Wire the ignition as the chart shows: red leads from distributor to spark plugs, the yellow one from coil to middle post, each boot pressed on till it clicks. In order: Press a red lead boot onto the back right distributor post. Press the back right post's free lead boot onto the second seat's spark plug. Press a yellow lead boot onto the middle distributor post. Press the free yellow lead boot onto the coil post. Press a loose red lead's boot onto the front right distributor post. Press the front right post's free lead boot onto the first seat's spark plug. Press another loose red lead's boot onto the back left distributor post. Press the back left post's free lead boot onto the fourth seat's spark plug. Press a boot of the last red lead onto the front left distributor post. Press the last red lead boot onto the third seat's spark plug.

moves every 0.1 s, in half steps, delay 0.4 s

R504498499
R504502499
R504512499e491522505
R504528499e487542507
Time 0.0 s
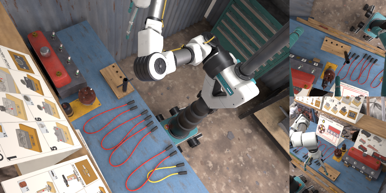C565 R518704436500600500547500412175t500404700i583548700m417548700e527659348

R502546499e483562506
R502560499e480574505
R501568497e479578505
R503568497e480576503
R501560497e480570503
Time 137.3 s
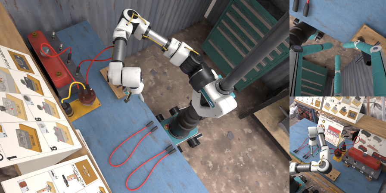C565 R524759363518597518442496581031t500478700i519511700m481511699e508704439

R564572410
R553566426
R539552448
R525532470
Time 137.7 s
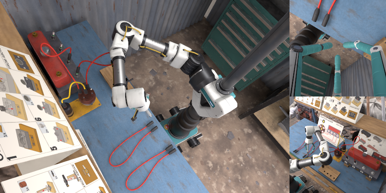C565 R536768346524595519439499580031t500478700i519511700m481511699e501705421

hold
hold
hold
hold
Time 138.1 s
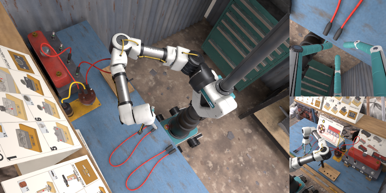C565 R544779334525595520439499579031t500478700i519511700m481511699e498709405

hold
hold
R502500499
hold
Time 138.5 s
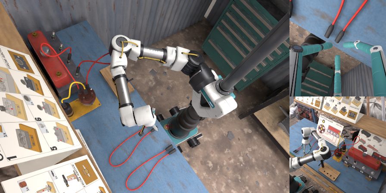C565 R545780333525595519439500580031t500478700i519511700m481511699e498710404

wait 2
R501518502498500494500t500498500i501501500m499501500
R497538503497498491500
R493560505495498485500e497546529
R493574505494496483500
R495580504494498483500
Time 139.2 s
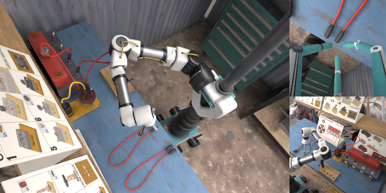C565 R544780334525595519439500580031t500478700i519511700m481511699e498710404

R497580503495498487500
R498566501
R502546499499500496500
hold
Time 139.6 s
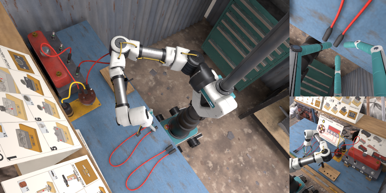C565 R544789334531593517439506579034t500477700i520512700m480512699e498717407

Ri504501502
Ri507502503
Ri509503504
Ri511504504
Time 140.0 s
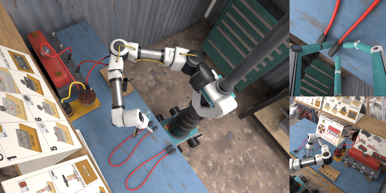C565 R543799334537592516438512578032t500477700i518511699m480512699e497725409

Ri513505505
Rt500505500i503500504m504498500
Ri502500503
Rt500505500i502499503m504498500
Rt500505500i501499502m504498500
Rt500501500i501499503m504498500
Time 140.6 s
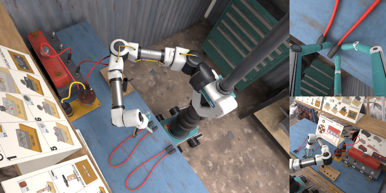C565 R543800334537592515439512578029t500477700i514509696m480512699e497725409

Rt500501500i505501503m500499500
Rt500513495i492494497m513491494
Rt500526489i478486489m527483486
R504504501t500534485i467479481m536478480
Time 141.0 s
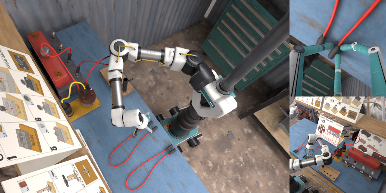C565 R543801334537592515439512578019t500482700i510507697m484509699e497725409

Ri469477482m529478484
R503488501501500502500i472476482m523477486
R501466502502502506500t500531487m522477487
R496432501506506511500t500528489i476477485m518478489
